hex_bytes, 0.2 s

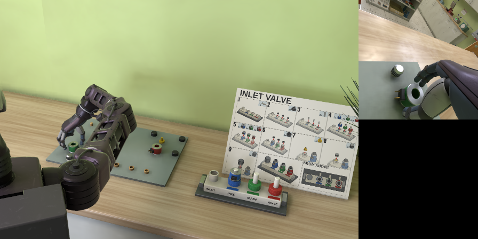R -344 841 1218, 0 100 0, -91 0 -42, 48, tips 12 9 104, 20 70 105, 5 69 106, -8 33 55, -18 33 50. Base. Camera 877, 2 51 86, 100 -5 0

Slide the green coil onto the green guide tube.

80080280E80080080068B800800800800800800800800800800800800800800800800800800
